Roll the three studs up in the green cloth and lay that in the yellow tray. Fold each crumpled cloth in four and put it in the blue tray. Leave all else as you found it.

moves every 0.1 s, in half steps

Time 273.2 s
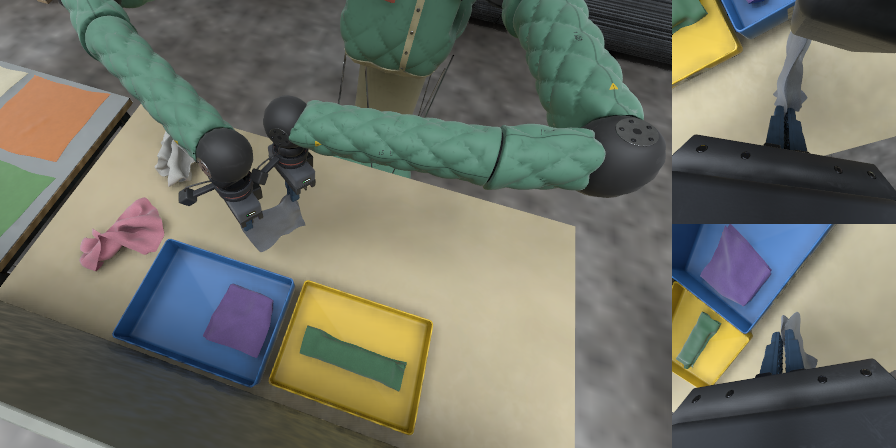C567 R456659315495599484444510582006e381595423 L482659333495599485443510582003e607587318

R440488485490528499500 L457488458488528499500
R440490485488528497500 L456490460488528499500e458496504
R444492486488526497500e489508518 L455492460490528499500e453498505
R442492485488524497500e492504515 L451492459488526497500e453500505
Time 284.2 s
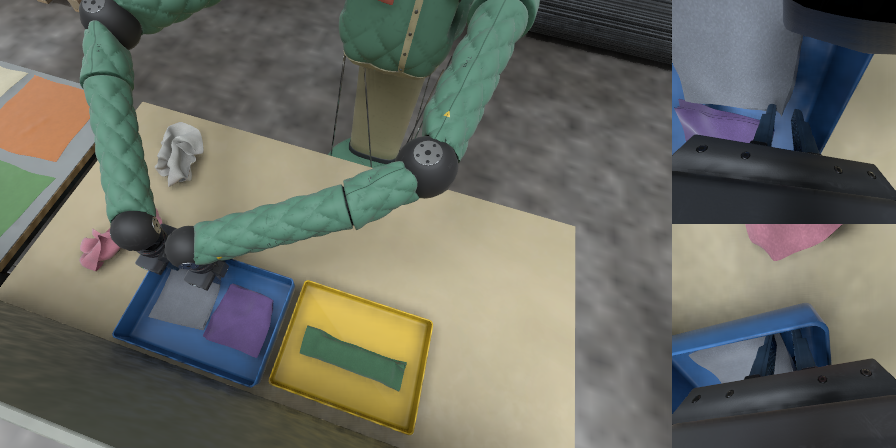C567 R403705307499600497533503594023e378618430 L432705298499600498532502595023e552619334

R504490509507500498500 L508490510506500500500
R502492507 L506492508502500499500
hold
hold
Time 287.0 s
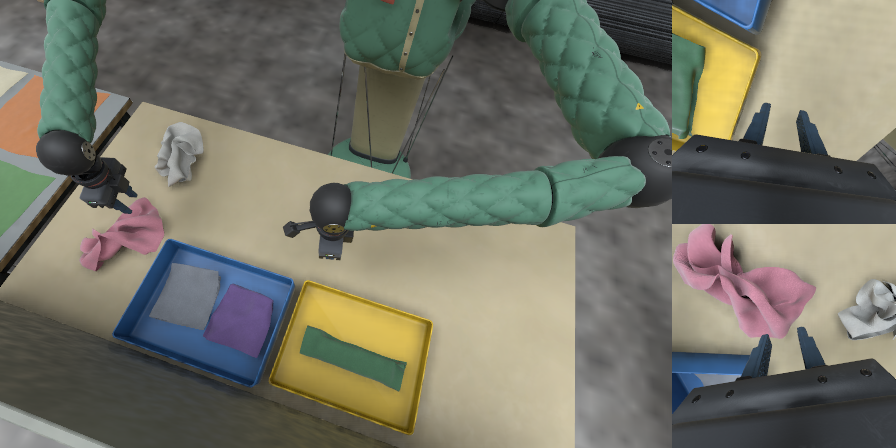C567 R373684342500600500502500600037e365606466 L509676309500600500507500600039e631598319

R477520533500490500500 L610500513500482498500
R480520532500492502503 L610498513500480500500
R482524531500492502500e500506506 L604500512500482500500e585504522
R482524529500492500500e500502500 L600500513500482500500e580500525
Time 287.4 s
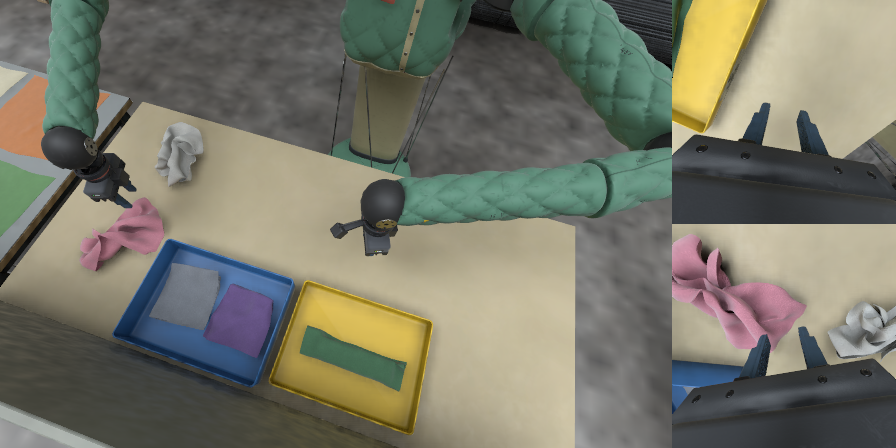C567 R368689348500600500495500600040e364608473 L531676311500600499493501600039e653598324

R481524526500492500500e500506498 L592500513500484498500e572500524
R484522523500494500500 L582504510502484499503e562506524
R487516517500494500500 L566498507502488500500
R492512515 L550500506500492500500
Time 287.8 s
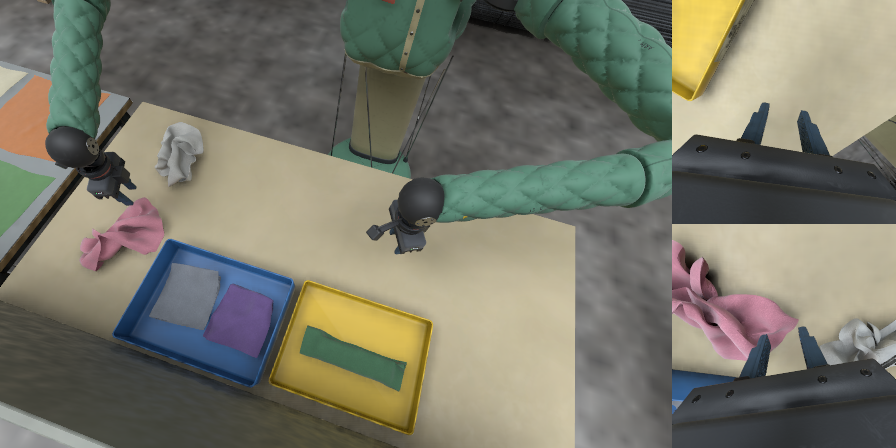C567 R365695353500600500491500600040e363608476 L547677313500600500483500599042e670597330

R498504508500498500500 L528498505500494500500
L512498503
L504498501
hold
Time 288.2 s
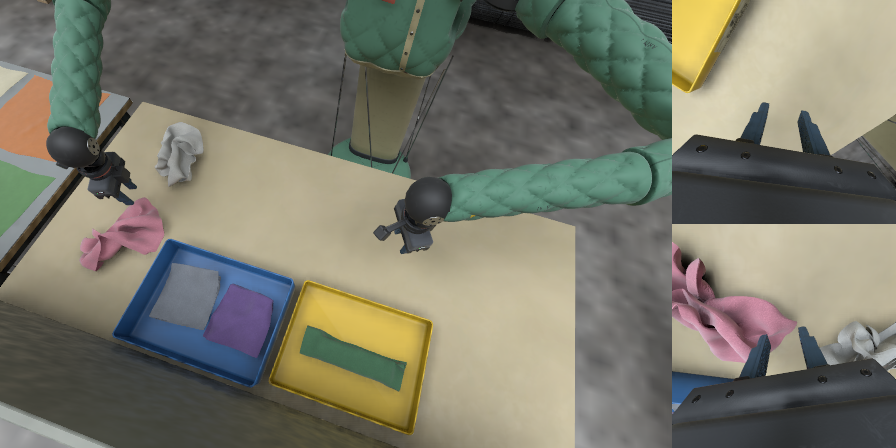C567 R364695353500600500490500600040e363609477 L550677313500600500481500598042e673598332

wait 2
R501494502
hold
R501494502
hold
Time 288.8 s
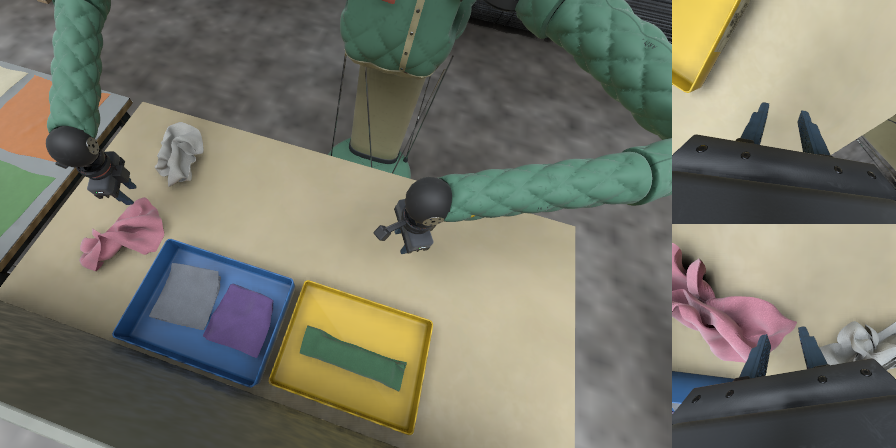C567 R364695353500600500490500600040e363608477 L550677313500600500481500598042e673598332

hold
hold
R496484476500498500500
R488472450500496500500
R483466430500494502500 L502498500
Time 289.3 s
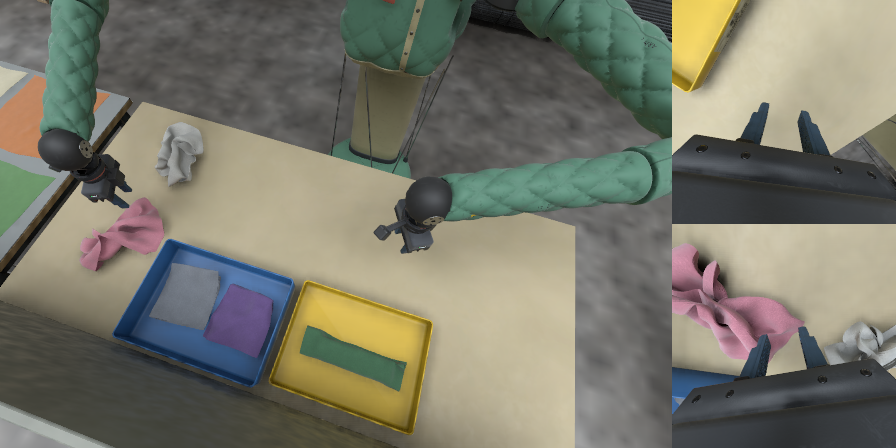C567 R363692348500600500489500599040e364609472 L550677313500600500481500598042e673598332

R479468420500494502500
R477476418500494500500e523504401
R475486419500494500500e527502400
R472492416500492502500
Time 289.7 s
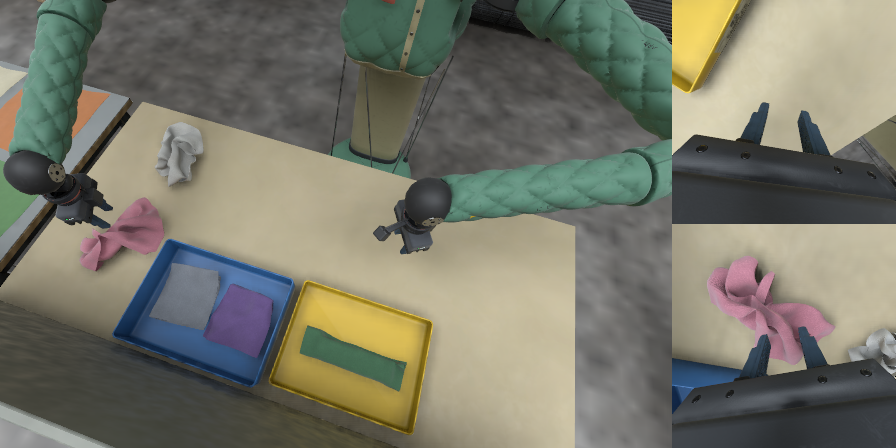C567 R357688330501600500484500599040e367608455 L549677313500600500481500598042e673598332

R473494413500492502500
R476498422500492502500
R484498442498494501500
R491496471
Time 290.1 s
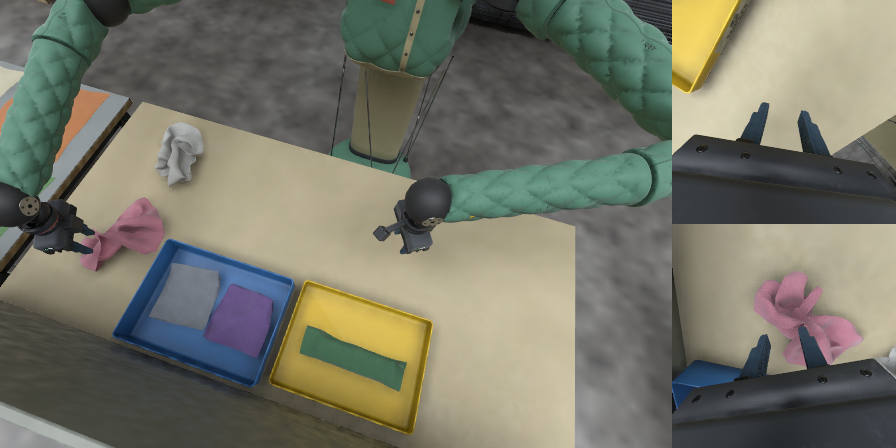C567 R352689315501600500479500598040e374611438 L549677313500600500481500598042e673598332

R498494493500498502500
hold
hold
hold
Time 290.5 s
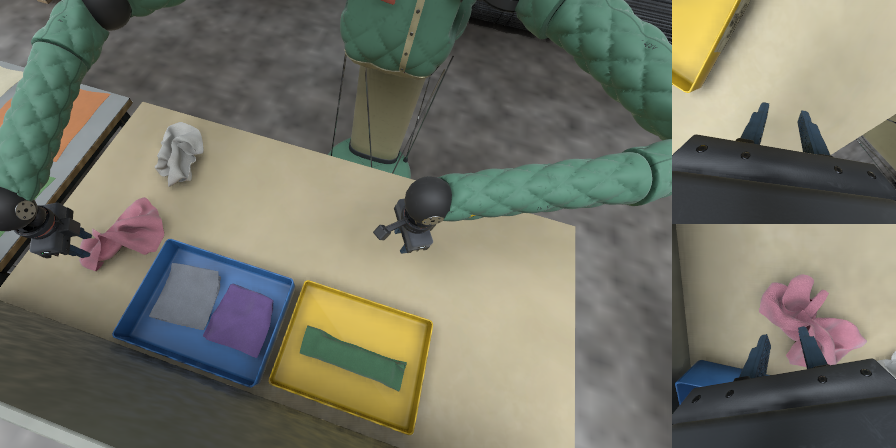C567 R351688313500600500478500597040e374611437 L550677313500600500481500598042e673598332

hold
R504498499
R504498499
hold
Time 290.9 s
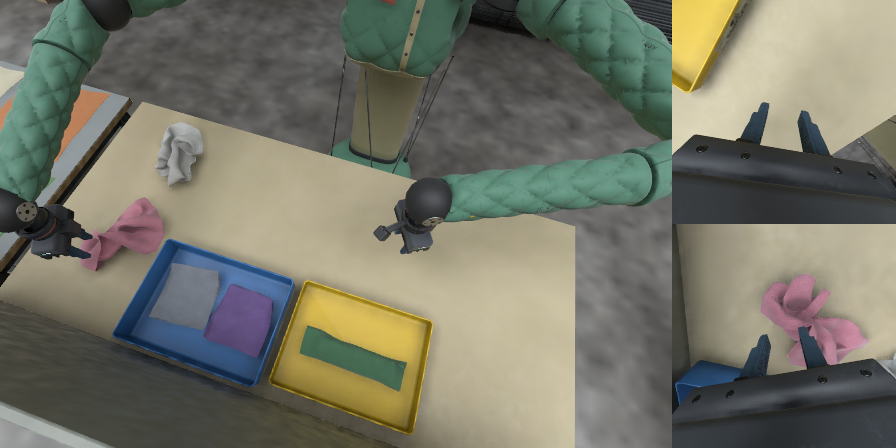C567 R351689312500600500478500597040e374611436 L550677313500600500481500598042e673598332

hold
R498498508500510500500
R494500515500518500500
R489500518500524500500e506504491
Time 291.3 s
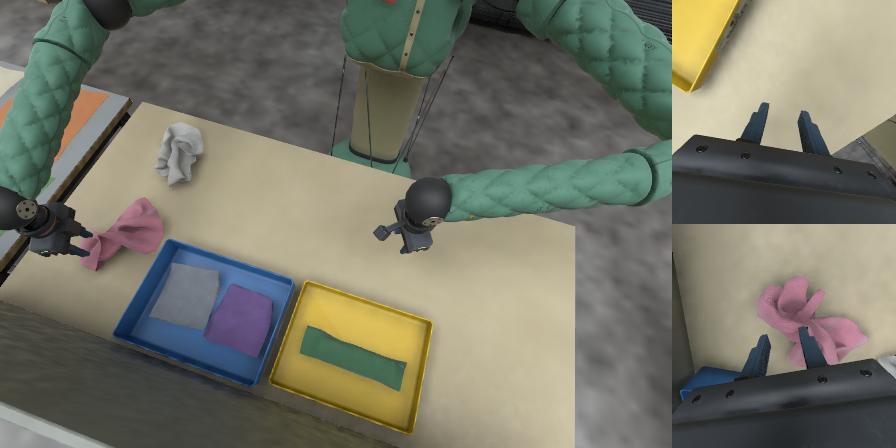C567 R350689314500600500484500599040e374611438 L550677313500600500481500598042e673598332

R489500520500528500497e505502495
R488500522500532500500
R486502523500534500500
R485500525500534502500
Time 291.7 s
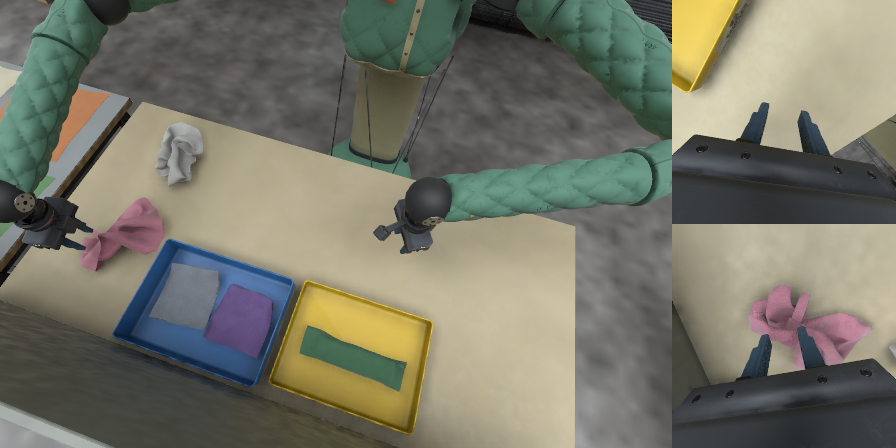C567 R346690318500600500511500599037e372611441 L550677313500600500481500598042e673597332

R485504525500536502500
R488506524500534500500
R490508524500534500497
R490514524500534500500e503510495
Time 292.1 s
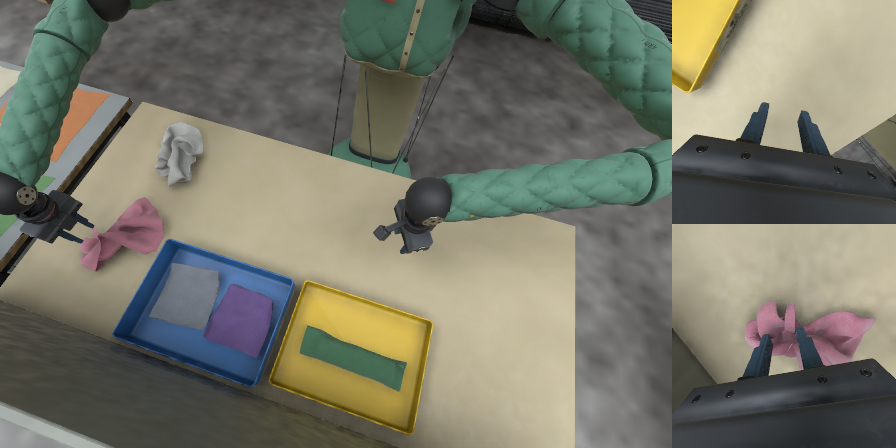C567 R343693323499600500537500593034e371612446 L550677313500600500481500598042e673597332

R490522522500534500500e505512489
R491526518500532500500e507516487
R494526517500526500500
R497514512500514500500
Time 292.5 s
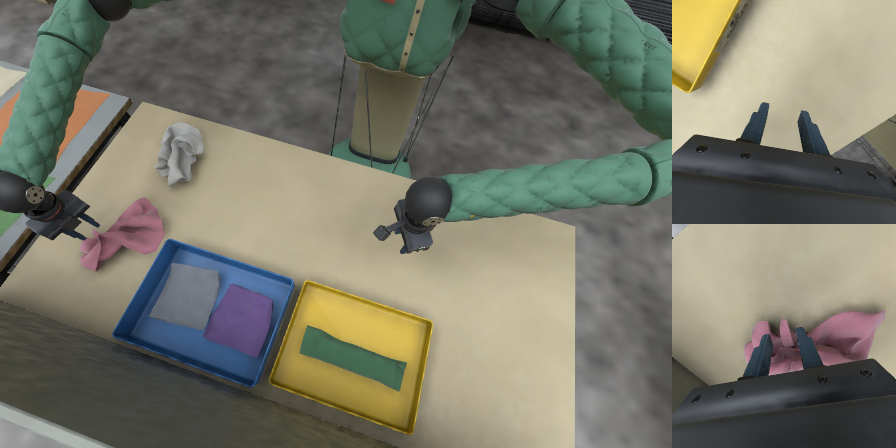C567 R341699327500600500556500583034e370613448 L549677313500600500481500598042e673598332

hold
hold
R504496501
R504496501500500500497
R503502503
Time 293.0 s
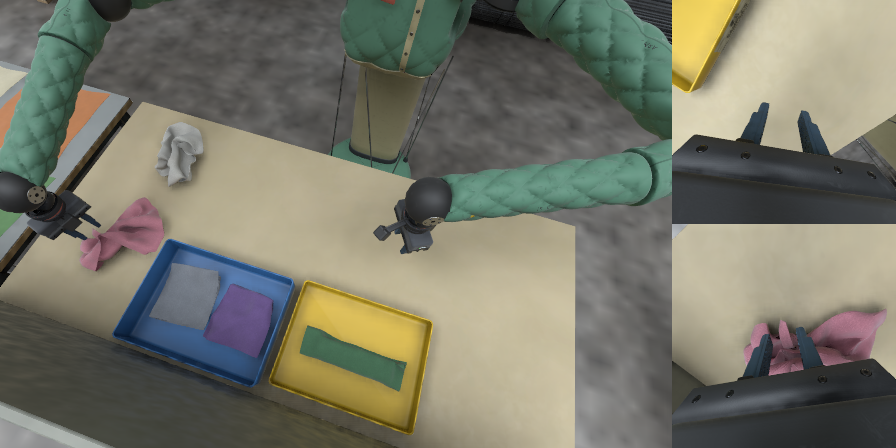C567 R341699327500600500556500583031e370614448 L550677313500600500481500598042e673598332

R503508505
R505514505
R505516505
R505520503
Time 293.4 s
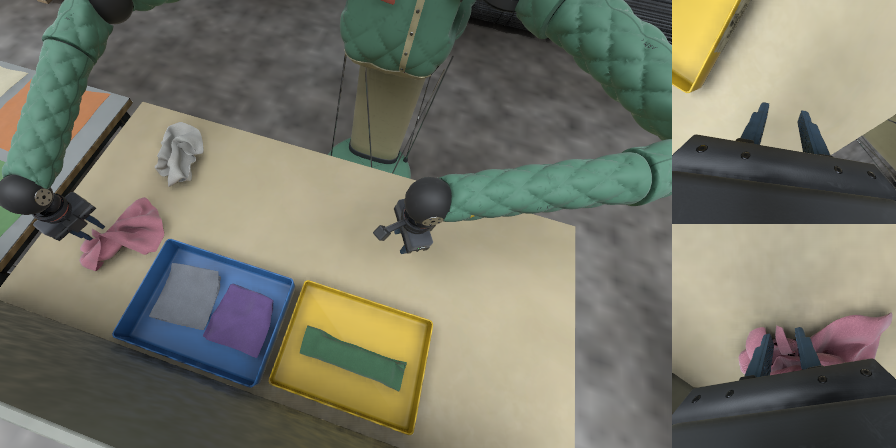C567 R342704328500600500556500583031e370615449 L549677313500600500481500598042e673598332

R504520501
R504520501500500500497
R503516503
R503508503
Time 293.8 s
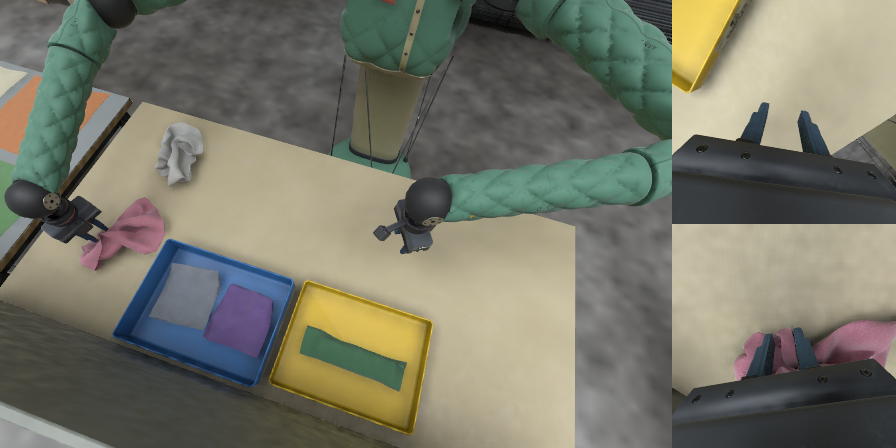C567 R342709328500600500556500583028e371617448 L550677313500600500481500598042e673598332

hold
R502496500
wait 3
R501496502500500502494
hold
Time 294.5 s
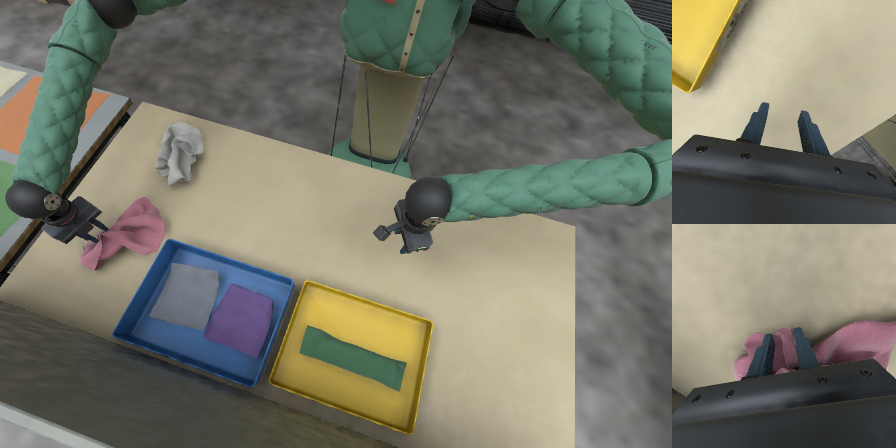C567 R342709328500600500556500583028e371618448 L550677313500600500481500598042e673598332

R502496500500500500500
R504496501
hold
hold
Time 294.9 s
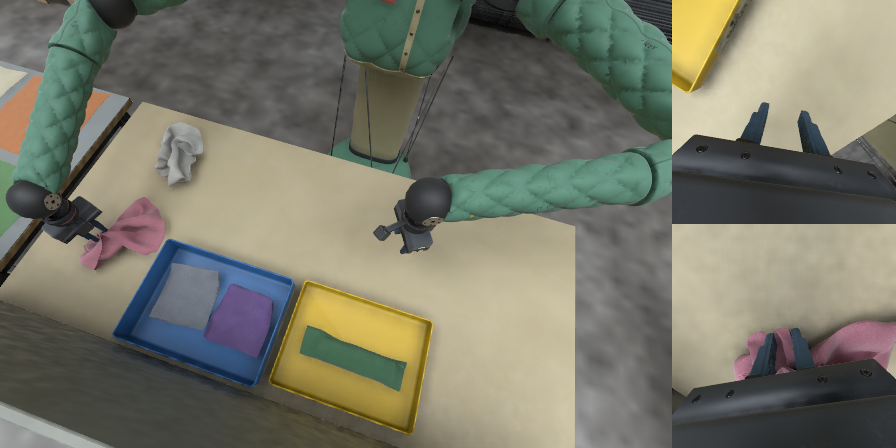C567 R342709328500600500556500583022e371618448 L549677313500600500481500598042e673598332

R502496500500500500494
hold
hold
R501496502500500500494
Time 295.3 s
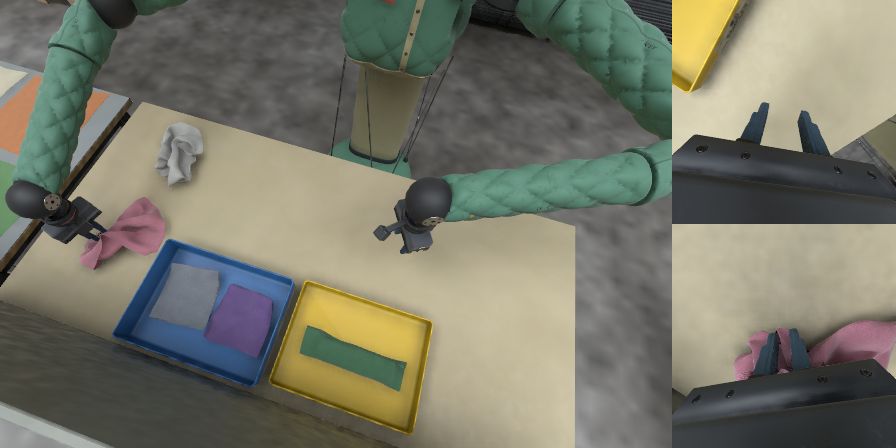C567 R342709328500600500556500583015e371618447 L550677313500600500481500598042e673598332

hold
R502496500500500500493
hold
hold
R501496502500500502493
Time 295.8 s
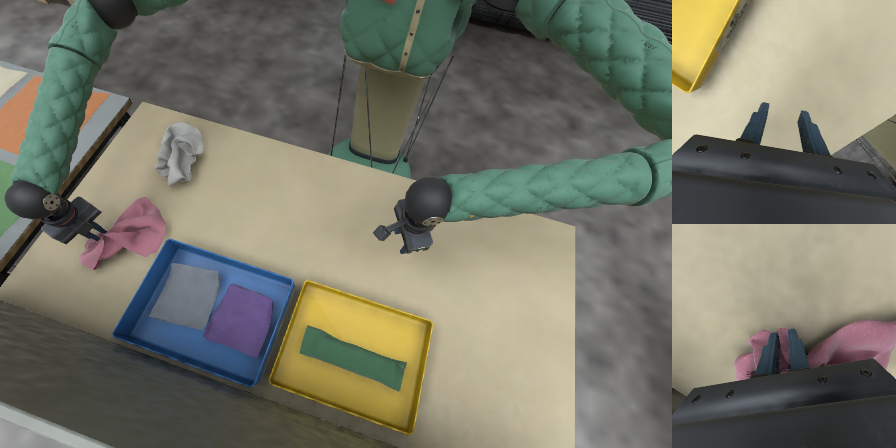C567 R342709328500600500556500583013e371618447 L549677313500600500481500598042e673598332

R502496500500500502493
R504496501500500500500
R504496501
hold
hold
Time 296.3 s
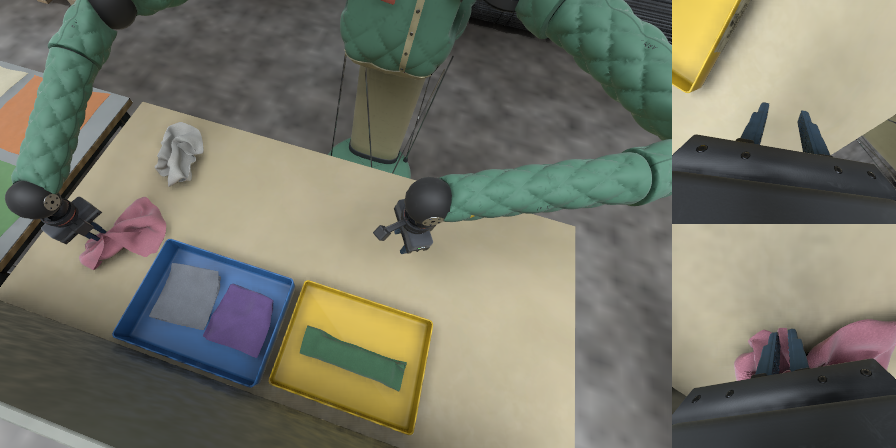C567 R342709328500600500556500583013e371618447 L549677313500600500481500598042e673598332

hold
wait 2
R505478503
R508460502
R510448502e503484488
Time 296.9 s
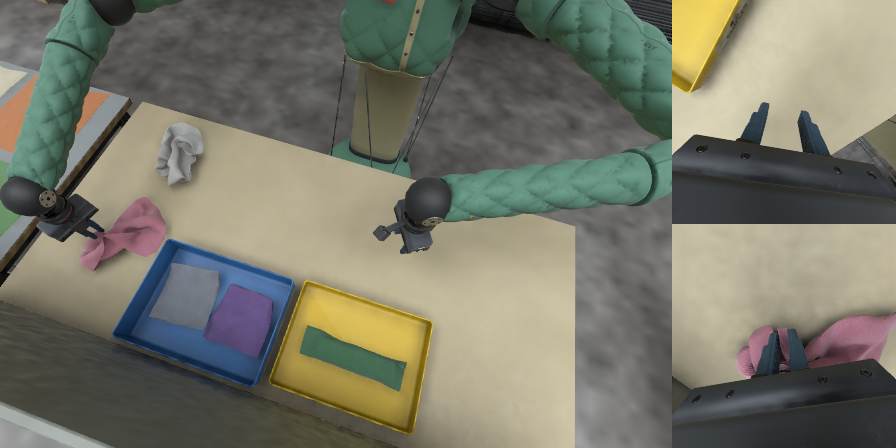C567 R342704328500600500556500583013e370616449 L549677313500600500481500598042e673598332

R513444505e501480488
R513442505
R514442503
R517442504
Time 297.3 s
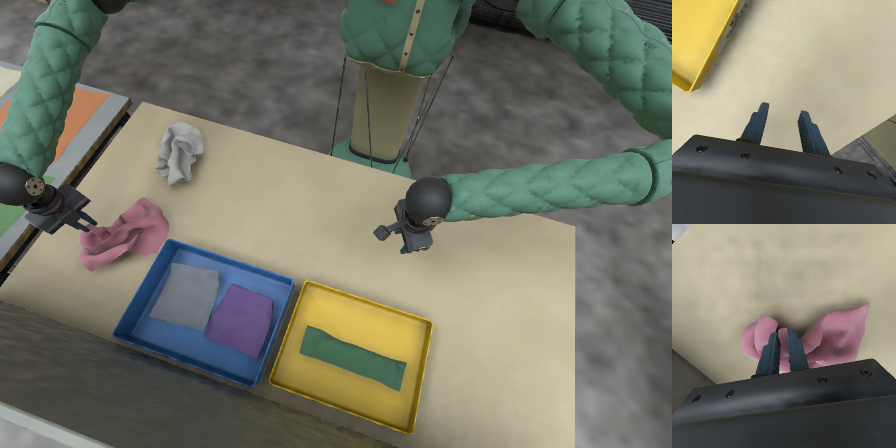C567 R345692328500600500556500583013e369611451 L550677313500600500481500598042e673598332

R519442507
R520442509
R520442509
R521442507e502484492
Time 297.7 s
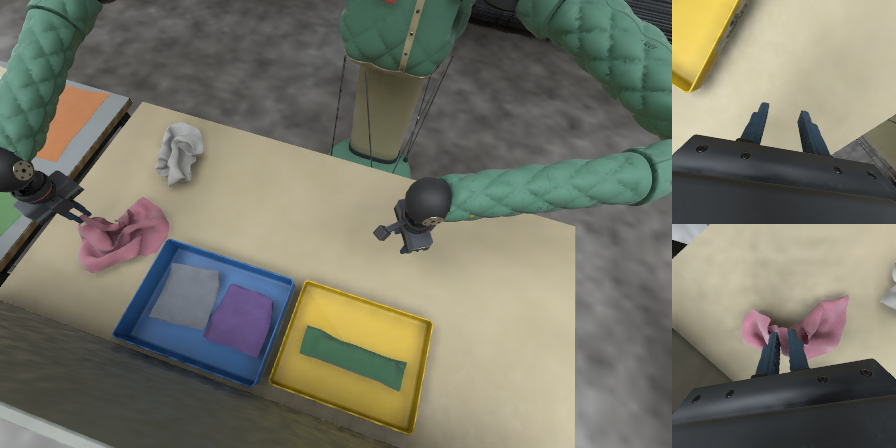C567 R348682330499600500556500583013e367607455 L549677313500600500481500598042e673598332

R521446507e502484490
R519450507e502484490
R517458506
R513464505
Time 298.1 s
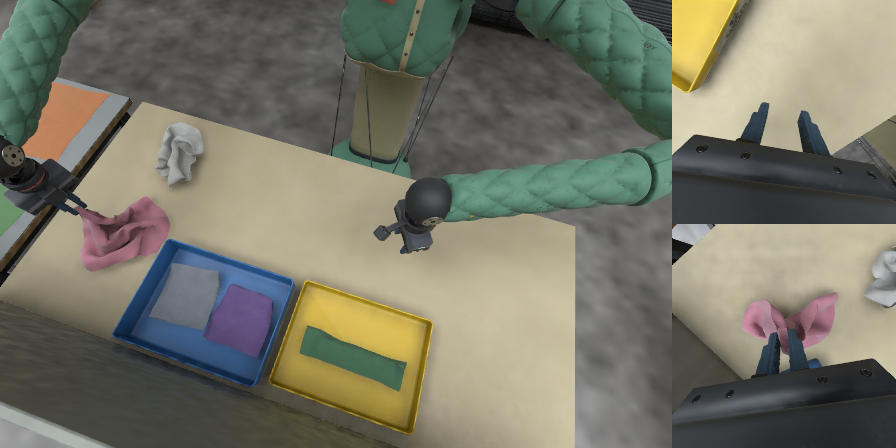C567 R352672331500600500556500583013e366603457 L550677313500600500481500598042e673598332

R511470505
R507482504
hold
R504496501
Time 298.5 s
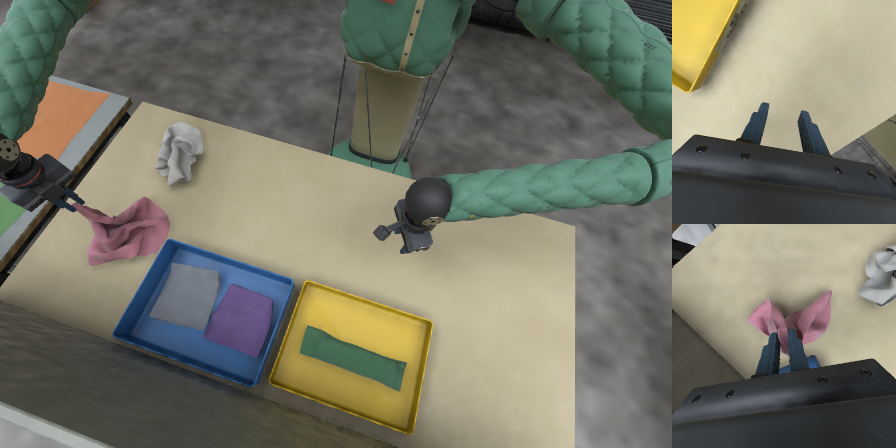C567 R353668331500600500556500583013e366602458 L549677313500600500481500598042e673598332

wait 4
R501494502
hold
hold
R504494501
hold
hold
hold
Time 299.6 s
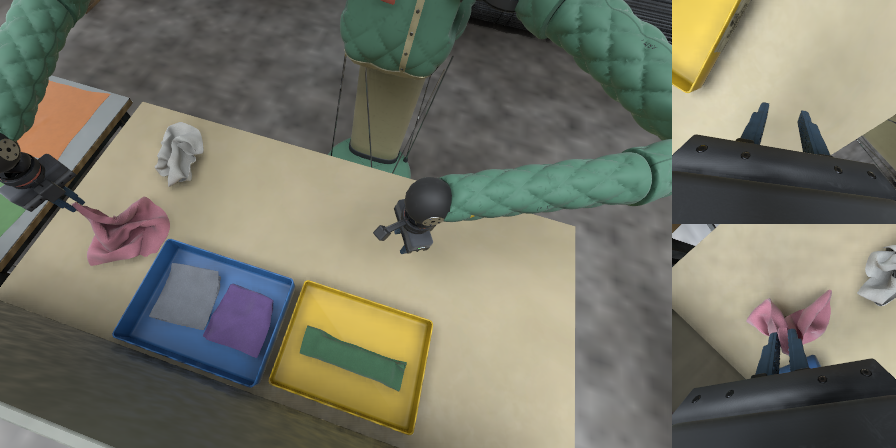C567 R353668331500600500556500583013e366602458 L550677313500600500481500598042e673598332

R509474504498502500500
R515450506496504499500
R518430509496504499500
R522420510496504499500
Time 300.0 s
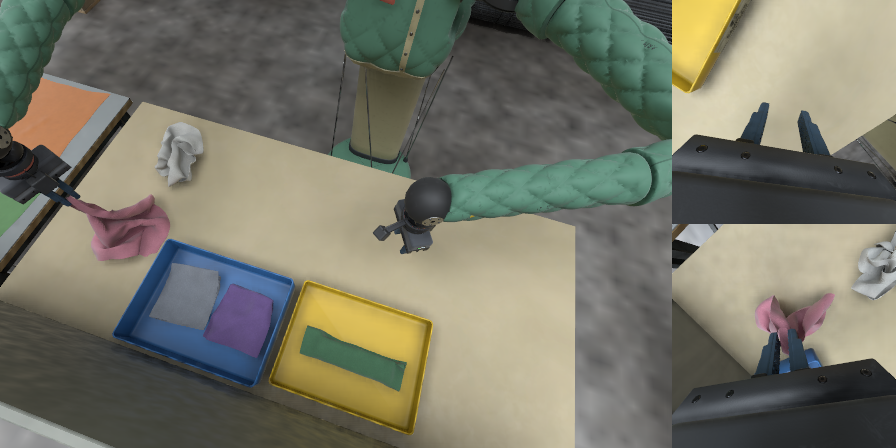C567 R355660332500600498558502582013e365600461 L549677313500600500481500598042e673598332

R524414510494504499500e500476498 Le489506493
R527412509494504499500
R529412509494506499500
R531414510494506499500
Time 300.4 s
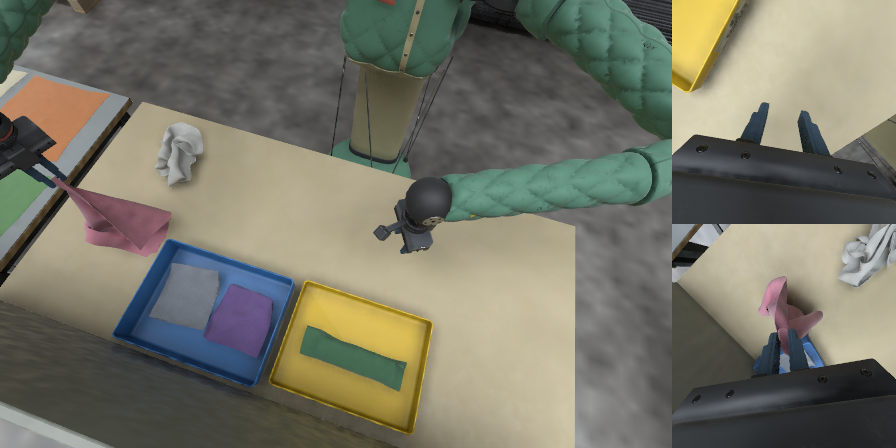C567 R361642334501600494561505579013e365594465 L550677313500600500481500598042e673598332

R532424510495506497500
R536434511495506497500e501484494
R543436509493508496500e501484496
R549436510493510496500e501486494
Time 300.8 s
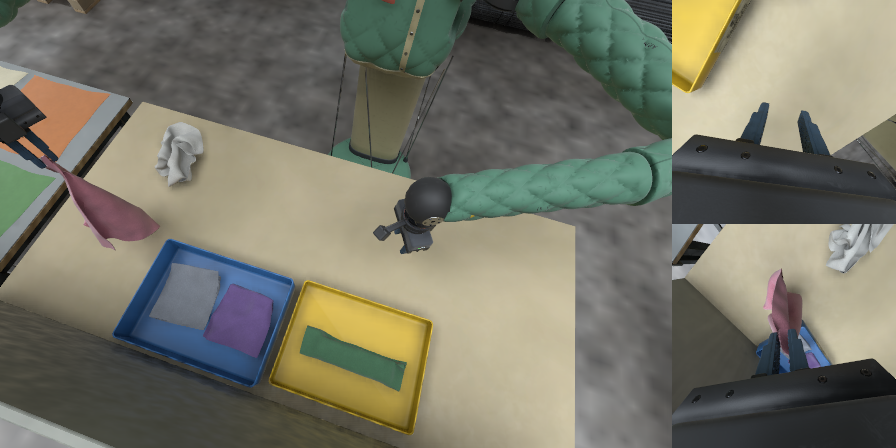C567 R368627336502599489565507576013e364590468 L549677313500600500481500598042e673597332

R555442510493512496500e501490494
R564442510491512496500e502490492
R569444511491512496500e502490492
R574448510493514494500e502490490
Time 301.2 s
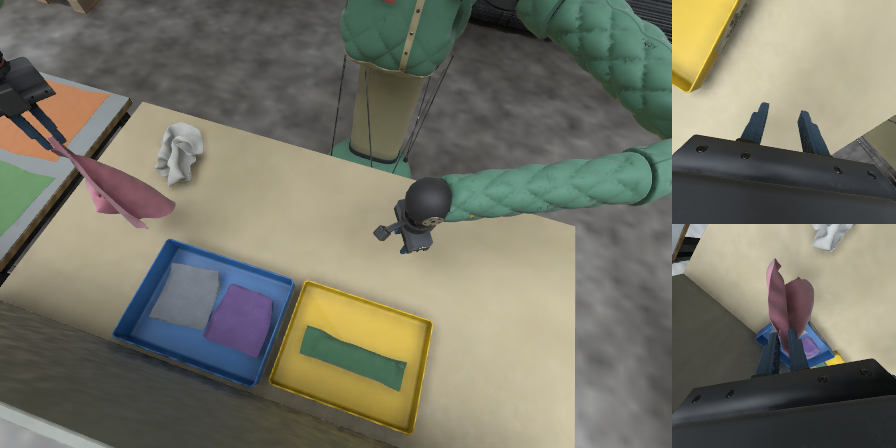C567 R379617337503598483571510570013e364588471 L550677313500600500481500598042e673597332

R574452508493514494500
R574460508493514494500
R576468509495514495500
R577476507497512495500
